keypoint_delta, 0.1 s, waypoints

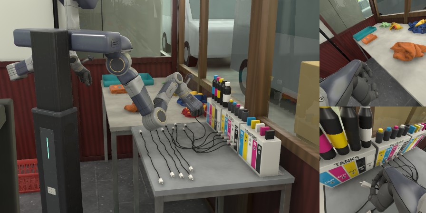R 199 588 1893, 13 87 47, 76 21 -61, 0, tips 17 38 106, 19 52 107, 6 45 62, -10 43 56, -22 42 51. L -422 498 2178, 26 97 -1, -7 0 -100, 7, tips 18 -31 106, 18 -63 108, 7 -44 74, -10 -40 66, -21 -40 59. Base. Camera 692, 0 28 96, 100 0 0

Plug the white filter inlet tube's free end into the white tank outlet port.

R504520478533498495524503477t504520487i504483487m500500500r500501499l501499501 L500500500500500496501500505t500501500i500500501m500500499r500500500l500500500 B500500500
